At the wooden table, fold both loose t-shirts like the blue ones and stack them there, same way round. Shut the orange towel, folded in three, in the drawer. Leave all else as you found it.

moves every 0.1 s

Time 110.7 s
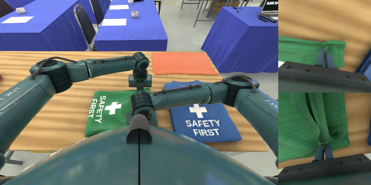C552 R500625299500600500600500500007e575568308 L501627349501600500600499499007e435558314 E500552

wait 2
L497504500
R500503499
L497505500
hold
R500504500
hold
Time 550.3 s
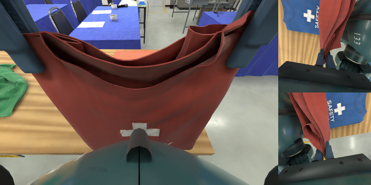C548 R528518284500600495499505600008e599486279 L469520283500600495501495400008e397487277 E500548

hold
hold
hold
hold
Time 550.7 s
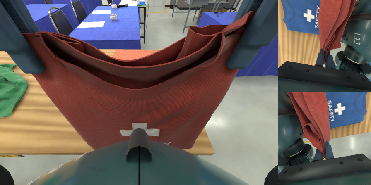C548 R528519284500600495499505600008e599486279 L469520283500600495501495400008e397487277 E500548

hold
hold
hold
hold
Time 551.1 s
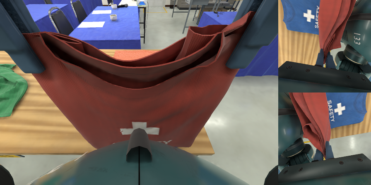C548 R528519284500600495499505600008e599486279 L469520283500600495501495400008e397487277 E500548

hold
hold
hold
hold
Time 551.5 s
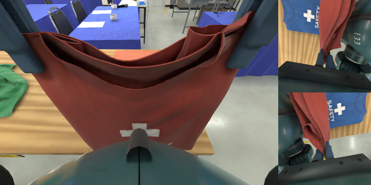C548 R528519284500600495499505600008e599486279 L469520283500600495501495400008e397487277 E500548

R500500508e499500500 L500500507499500500500
R500500515499500500500e498501503 L500501514
R500501516 L500502516498500500500
R500503513499500500500 L500503513e502501504
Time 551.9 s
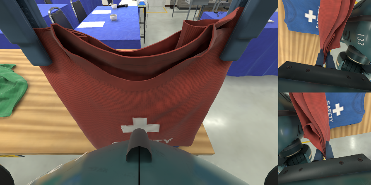C548 R528518288500600494500506600008e599486280 L469520287500600494501494400008e398488280 E500548

R500507510499500500500 L500507510499501500500e501502503
R500512508498500500500 L500511508499501500500
R500513508 L500513508498500500500
R500512509499500501500 L500512509
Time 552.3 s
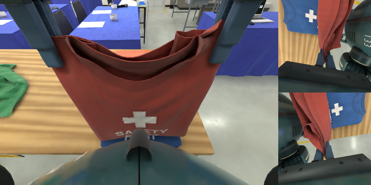C548 R527523293500600492500508600008e599489283 L469525292500600491500491400008e398489282 E500548

R500510510498500501500 L500510511499500500500
R500509511498500500500 L500509512498500500500
R499508513498500500500 L500508513498500500500
R500507513498500500500 L500507513498500500500
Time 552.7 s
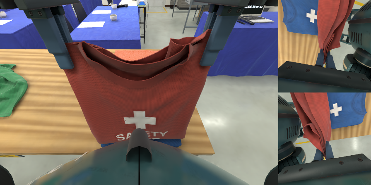C548 R527527298499599489499511599008e599492286 L469529297500599489500489401008e398492285 E500548

R500506514 L500506514498500500500
R500506514498500500500e496502505 L500505515498500500500
R500507514 L500506515498500500500
R500506515498500500500 L500506514
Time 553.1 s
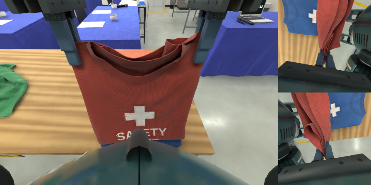C548 R527530304500599486500514599008e597493289 L469531303500599486500486401008e400495288 E500548

R500506514 L500506514498500500500e504502504
R500507514498500500500 L500507514
R500508513498500500500 L501507513498500500500
R500508512498500500500 L501508513498500500500
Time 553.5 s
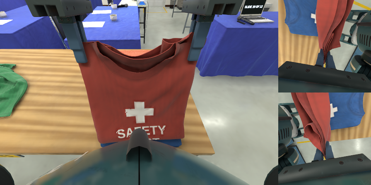C548 R527533311500599483499517599008e596496292 L469535310500599483500483401008e401496290 E500548

R500509512498500500500 L500509512498500500500
R500509511498500500500 L500509511498500500500
R500510511498500500500 L500510511498500500500
R500510511498500500500 L500510511498500500500
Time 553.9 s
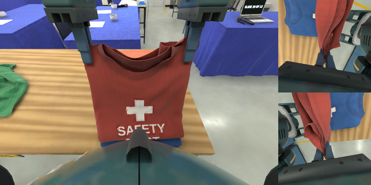C548 R527537316500598480499520598008e594499295 L469539315500598480500480402008e403499294 E500548

R500511511498500500500e496503505 L500510511498500500500
R500511510498500500500 L500511511498500500500
R500511510498500500500 L500512510498500500500
R500512510498500500500 L500512510498500500500
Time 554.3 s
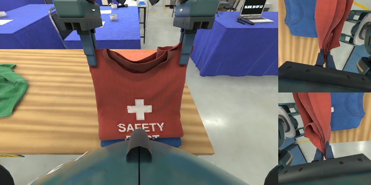C548 R527542321500597477499523597008e593501298 L469544320499597477500477403008e404502297 E500548

R500512510498500500500 L500511510498500499500
R500511509498500500500 L500511509498500499500
R500507505 L500507506499500500500
hold
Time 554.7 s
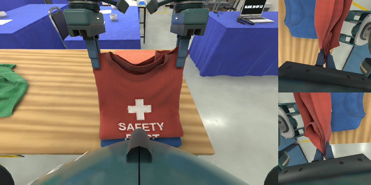C548 R527547324500597474500526597008e591504300 L469548323500597474500474403008e405505299 E500548

hold
hold
hold
hold
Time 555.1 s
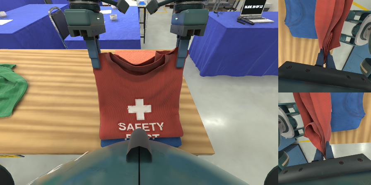C548 R527547324500597474499526597008e592504300 L469549323500597474500474403008e405505299 E500548

hold
hold
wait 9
R500504504499500500500 L500504504499500500500e503499501
R500509509498500500500 L500509509498500500500
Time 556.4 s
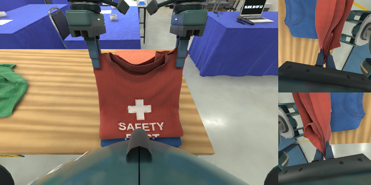C548 R527548326500596474500526596008e591504300 L469549325500596473500473404008e405504299 E500548

R500511511498500500500 L500511511497500500500
R500511510498500500500 L500511510
R500511509498500500500 L501510510498500500500
R500511509498500500500 L501510510
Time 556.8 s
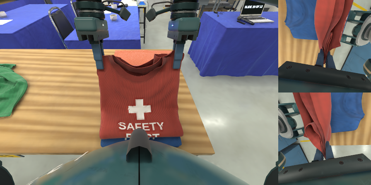C548 R527553330500596471500529596008e589507303 L469554329500595470500470405008e408507302 E500548

R500511510498500500500 L500511510498499500500
R500511510498500500500e495503504 L499511510
R500511509498500500500 L500510510498500500500
R500511509498500500500 L501511509
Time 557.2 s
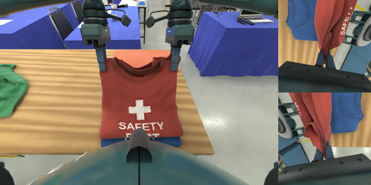C548 R527558334500595468500532595008e587510305 L469559333500595467501467405008e410510304 E500548

R501511510498500500500 L500511509498500499500
R500511509498500500500 L500511509498500499500
R500511508 L500511510498500500500
R500511509498500500500 L500511510498500500500
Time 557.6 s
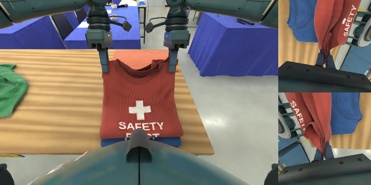C548 R527563338500594465499535594008e584513307 L469564338500594465500465406008e412514306 E500548

R500511509 L500511509498500500500
R500511509498500500500 L500512508498500500500
R500512508498500500500 L500512508498500500500e507505504
R500512508498500500500 L500511509e508505505
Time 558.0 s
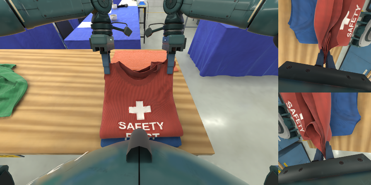C548 R527568342500592462500538592008e581517310 L469569341500592462501462408008e415516308 E500548

R500512509 L500511509499500500500e508506505
R500512509499500500500 L500512508498500500500e508507505
R500512508498500500500 L500512508498500500500e507508504
R500512507498500500500 L500512508498500500500e508507504
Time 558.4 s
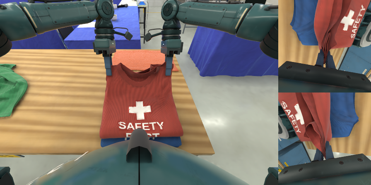C548 R527573346500591460500540591008e578520312 L469575345500591459501459409008e418520310 E500548

R500512508498500500500 L500512509
R500512508 L500512509499500500500
R500512508498500500500 L500513508498500500500
R500512508 L500512508
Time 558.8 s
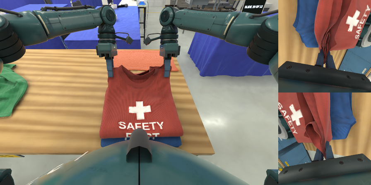C548 R527578350500590457500543590008e574524313 L469580349500590457501457410008e422523312 E500548

R500512508498500500500 L501512508498500500500
R500512508 L501512508
R500512508498500500500 L500512508499499500500
R499512508 L500512508498499500500
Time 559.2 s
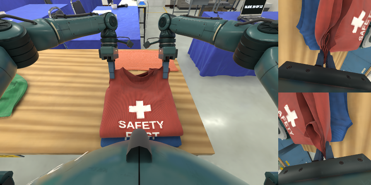C548 R527583353500589455499545589008e569529315 L469585352500589455501455411008e427527314 E500548

R500512508499500500500 L500512509498500500500
R500511508499500500500 L500512508
R500507504499500500500 L500507505
R500502501 L500503502500500500500
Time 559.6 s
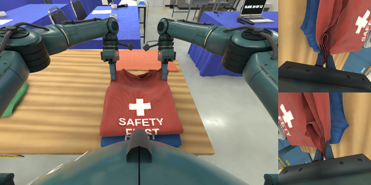C548 R527588356500588453499547588008e564532316 L469589355500588453501453412008e432531315 E500548

L500500500
hold
hold
hold
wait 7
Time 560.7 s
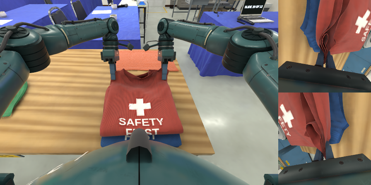C548 R527587356500588453499547588008e564532316 L469589355500588453501453412008e432531315 E500548

hold
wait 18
R500501502499500500496 L500500502499500499500
R500501503499500500507 L500501503499500499507
R499502503500500500500 L501501503500500500500
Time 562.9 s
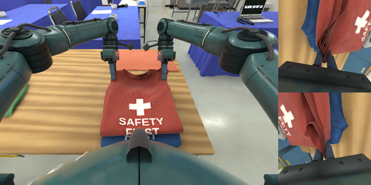C548 R527588357500588453499547588015e562533316 L469589355501588453501453412015e433532315 E500548

R500501502500500500512 L501501502500500500508
R500501502 L500500502
R500501503500500500508 L499501503500500500507
R500501503 L500501503
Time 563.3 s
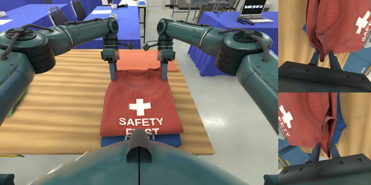C548 R527588357500588453499547588031e560534316 L469590356501588453500453412030e434532316 E500548

R500501503 L501501502
hold
L500500501
hold
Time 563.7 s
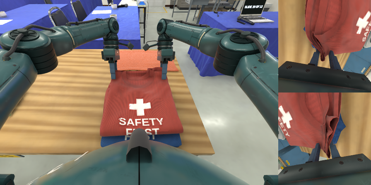C548 R527589358500588453499547588031e559534316 L469590357501588453500453412030e436533316 E500548

hold
R500499505505500500500 L500500505505500500500
R501498510510500500500e511487500 L499499510509500500503
R501496511511501500500 L499497511511500500500
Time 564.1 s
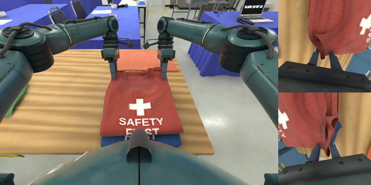C548 R527588361500592461500539592031e562532316 L469590360500592461500461408033e434531316 E500548

R501497511511501499500 L500497511511500500500
R500497510511500500500 L500496511511500500497e489488497
R500496510510500500500 L500496510510500500500e491488497
R501495510509500500500 L500495509509500500500
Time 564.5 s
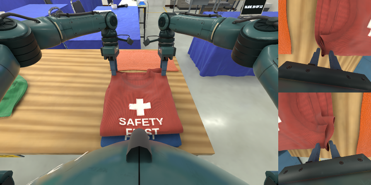C548 R527586366500597476500524597031e567527315 L469588365500597476500476403030e429526315 E500548

R500494509509500500500 L500494509509500500500
R500493508508500500500 L500493508508500500500
R500493507507500500500 L500493507507500500500
R500496505505500500500 L501496504505500500500
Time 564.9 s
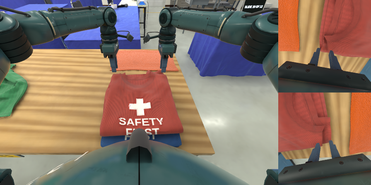C548 R527583369500599487500513599031e570524314 L469585368500599487500487401030e426523313 E500548

R500499502 L500498501502499500503
hold
hold
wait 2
R500487500505499500500 L500487500505501500500
